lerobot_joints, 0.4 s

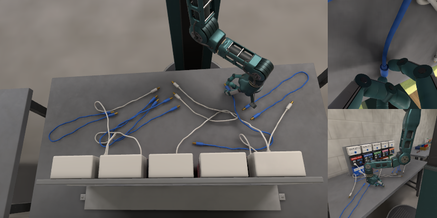R joints -49 1 89 1 -86 160, 246 150 773, -22 -56 -80, -29 -75 60, 32, tips 0 29 106, 17 10 153, -21 12 154. Torso joints 745. Base. Camera 685 -52 1799, -33 -10 -94, 2 99 -11
{"j1.pos": -49.1, "j2.pos": 0.5, "j3.pos": 88.7, "j4.pos": 1.0, "j5.pos": -86.3, "j6.pos": 160.1, "grip.pos": 21, "thumb_x.pos": 0.0, "thumb_y.pos": 29.5, "thumb_z.pos": 106.4, "index_x.pos": 16.6, "index_y.pos": 9.6, "index_z.pos": 152.7, "middle_x.pos": -20.5, "middle_y.pos": 11.8, "middle_z.pos": 153.6, "t1.pos": 745.2, "forward.pos": 0.0, "left.pos": 0.0, "turn_left.pos": 0.0}

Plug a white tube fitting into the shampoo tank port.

{"j1.pos": -49.0, "j2.pos": -0.1, "j3.pos": 94.4, "j4.pos": 1.0, "j5.pos": -91.3, "j6.pos": 160.0, "grip.pos": 23, "thumb_x.pos": 0.0, "thumb_y.pos": 29.3, "thumb_z.pos": 106.4, "index_x.pos": 20.6, "index_y.pos": 11.6, "index_z.pos": 151.7, "middle_x.pos": -21.1, "middle_y.pos": 12.0, "middle_z.pos": 152.0, "t1.pos": 745.1, "forward.pos": -0.1, "left.pos": 0.0, "turn_left.pos": 0.0}
